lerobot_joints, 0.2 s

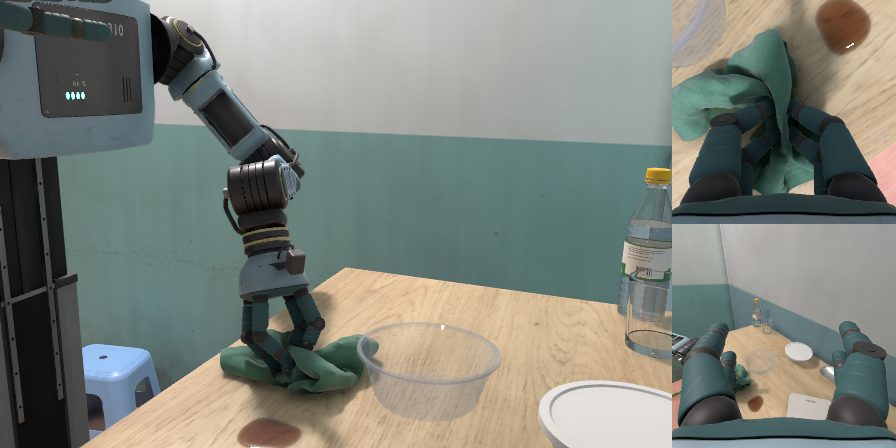R joints 0 36 47 124 -75 76 -128, 431 -338 420, 73 68 -7, 68 -72 11, 112, tips 19 -66 131, 19 66 131, -19 66 131, -19 -66 131. L joints 40 13 -69 94 -150 77 -60, 443 -64 23, 30 -25 -92, -64 -77 0, 0, tips 19 3 130, 19 -12 130, -19 -9 131, -19 8 131. Torso joints 809. Camera 755 -689 352, -36 91 -22, 93 37 1
{"right_j1.pos": -0.4, "right_j2.pos": 35.9, "right_j3.pos": 47.3, "right_j4.pos": 124.4, "right_j5.pos": -75.2, "right_j6.pos": 75.7, "right_j7.pos": -127.8, "right_grip.pos": 100, "right_thumb_x.pos": 18.6, "right_thumb_y.pos": -65.8, "right_thumb_z.pos": 131.2, "right_index_x.pos": 18.6, "right_index_y.pos": 65.7, "right_index_z.pos": 131.2, "right_middle_x.pos": -18.6, "right_middle_y.pos": 65.7, "right_middle_z.pos": 131.2, "right_ring_x.pos": -18.6, "right_ring_y.pos": -65.7, "right_ring_z.pos": 131.2, "left_j1.pos": 39.7, "left_j2.pos": 12.5, "left_j3.pos": -69.4, "left_j4.pos": 94.3, "left_j5.pos": -149.8, "left_j6.pos": 77.2, "left_j7.pos": -60.3, "left_grip.pos": 0, "left_thumb_x.pos": 18.9, "left_thumb_y.pos": 3.1, "left_thumb_z.pos": 129.8, "left_index_x.pos": 18.6, "left_index_y.pos": -12.4, "left_index_z.pos": 130.4, "left_middle_x.pos": -18.6, "left_middle_y.pos": -8.8, "left_middle_z.pos": 130.8, "left_ring_x.pos": -18.6, "left_ring_y.pos": 7.7, "left_ring_z.pos": 131.2, "t1.pos": 809.2}

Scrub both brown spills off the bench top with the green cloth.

{"right_j1.pos": -0.2, "right_j2.pos": 36.0, "right_j3.pos": 46.9, "right_j4.pos": 124.4, "right_j5.pos": -75.4, "right_j6.pos": 75.4, "right_j7.pos": -127.7, "right_grip.pos": 100, "right_thumb_x.pos": 18.6, "right_thumb_y.pos": -65.8, "right_thumb_z.pos": 131.2, "right_index_x.pos": 18.6, "right_index_y.pos": 65.7, "right_index_z.pos": 131.2, "right_middle_x.pos": -18.6, "right_middle_y.pos": 65.7, "right_middle_z.pos": 131.2, "right_ring_x.pos": -18.6, "right_ring_y.pos": -65.7, "right_ring_z.pos": 131.2, "left_j1.pos": 41.7, "left_j2.pos": 13.3, "left_j3.pos": -67.2, "left_j4.pos": 88.7, "left_j5.pos": -146.7, "left_j6.pos": 73.5, "left_j7.pos": -64.5, "left_grip.pos": 0, "left_thumb_x.pos": 18.4, "left_thumb_y.pos": -19.1, "left_thumb_z.pos": 115.2, "left_index_x.pos": 18.6, "left_index_y.pos": 22.1, "left_index_z.pos": 107.7, "left_middle_x.pos": -18.6, "left_middle_y.pos": 26.4, "left_middle_z.pos": 105.7, "left_ring_x.pos": -18.6, "left_ring_y.pos": -27.3, "left_ring_z.pos": 105.6, "t1.pos": 808.9}
